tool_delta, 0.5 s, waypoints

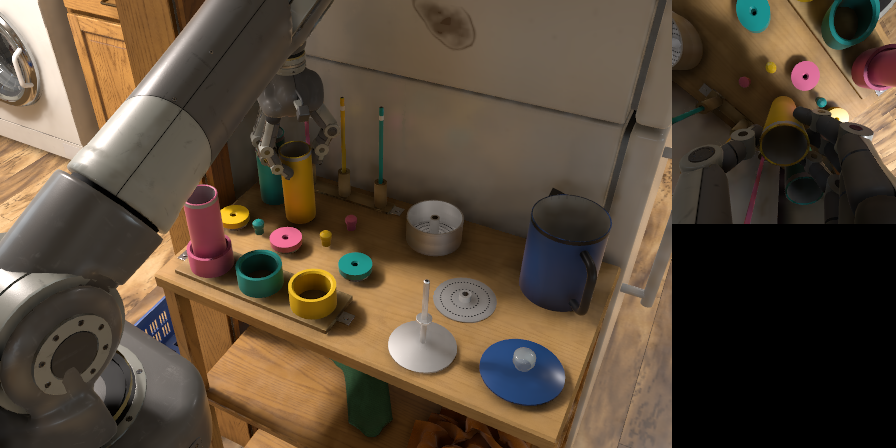R -95 682 1050, 0 100 0, -97 0 -23, 52, tips 0 -38 175, 30 20 178, 0 37 178, -30 20 177. Base. Camera 823, -2 62 78, 100 3 0

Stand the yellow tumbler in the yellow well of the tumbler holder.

R568507440500500500485t500528491i500484494m500483496r500488496 B500500499
